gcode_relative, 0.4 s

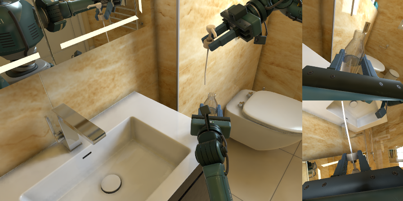R 536 -187 321, 47 76 -44, -87 48 -9, 28. L 518 -196 94, 50 -86 -8, -87 -50 1, 45. Camera 242 359 583, 56 -57 -60, -74 -66 -6

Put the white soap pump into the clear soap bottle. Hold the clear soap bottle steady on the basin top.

T1 G91 G1 X-19.6 Y-5.6 Z-6.6 A2.1 B2.4 C-0.7 S0.0
T2 G91 G1 X0.0 Y0.0 Z0.0 A0.0 B0.0 C0.0 S34.7
